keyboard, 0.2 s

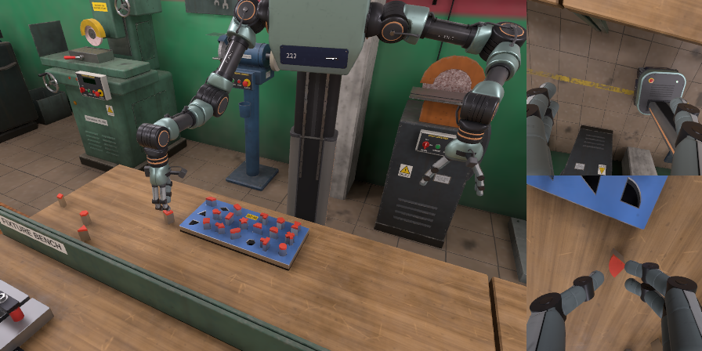R -311 650 870, 0 100 0, -5 0 -100, 23, tips 0 -20 145, 12 20 147, -12 20 146. L 550 540 813, 0 100 0, -96 0 28, 126, tips 0 75 145, 12 -74 147, -12 -74 147. Base. Camera 730, 0 53 85, 100 0 0

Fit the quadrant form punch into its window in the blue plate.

R> f6 x1
